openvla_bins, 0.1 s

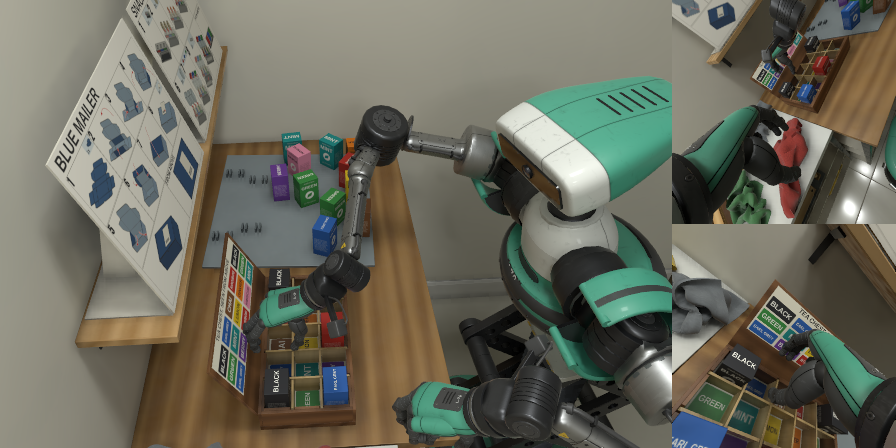R -112 224 1074, -14 73 67, -99 -6 -14, 54, tips 15 13 124, 24 81 125, 7 82 125, -10 40 66, -22 39 59. L 143 299 831, 1 74 68, 85 35 -39, 60, tips 15 -9 125, 24 -84 126, 6 -84 125, -10 -40 66, -21 -39 59. Base. Camera 1026, -1 -74 -68

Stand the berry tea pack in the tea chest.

127 111 142 128 128 127 145 128 128 128 128 128 128 128 128 128 128 128 128 128 128 128 128 128 128 128 128 128 159 128 128 128 128 128 128 128 128 128 128 128 128 128 128 128 128 128 128
